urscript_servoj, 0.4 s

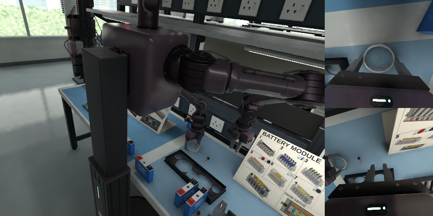R joints 91 54 -121 103 -60 -6 -35, 433 -275 172, 0 1 -100, -13 -99 -1, 23. L joints 56 -1 -102 52 -60 -20 41, 433 -30 16, 0 0 -100, 98 -18 0, 88. Torso joints 856. Base. Camera -356 -542 764, 61 63 -48, 75 -65 9
servoj([1.5889, 0.9426, -2.1084, 1.7961, -1.0492, -0.1043, -0.6194]) # right
rq_move(202) # right
servoj([0.9826, -0.0217, -1.7750, 0.9040, -1.0518, -0.3469, 0.7173]) # left
rq_move(51) # left
set_torso([0.856])
set_base([0.000, 0.000, 0.0000])

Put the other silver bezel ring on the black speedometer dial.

servoj([1.5597, 0.9054, -2.1048, 1.7782, -1.0318, -0.1165, -0.5996]) # right
rq_move(200) # right
servoj([1.0016, 0.0066, -1.7558, 0.9732, -1.0868, -0.3651, 0.7523]) # left
rq_move(75) # left
set_base([0.000, 0.000, 0.0001])
